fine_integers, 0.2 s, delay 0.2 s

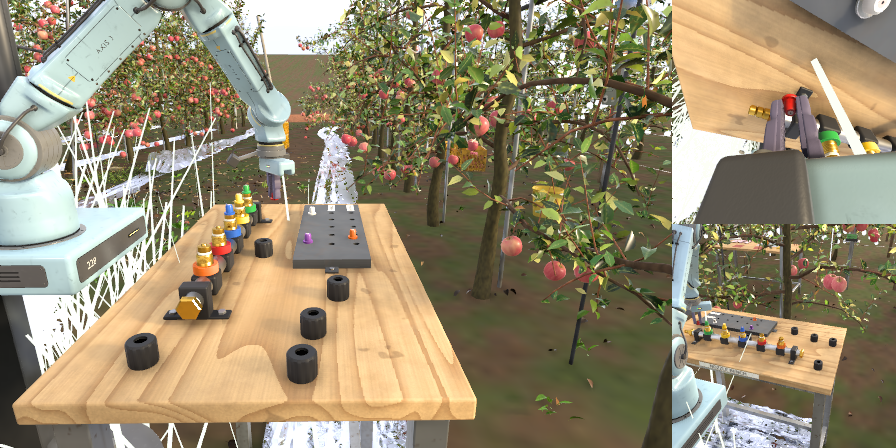R 496 225 916, 0 0 -100, 57 -82 0, 13. Camera 638 -800 1155, 1 95 -30, 100 -1 0
49644,22451,91561,29955,9451,36,1280

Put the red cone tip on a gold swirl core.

48459,14414,97744,29975,9458,10,797
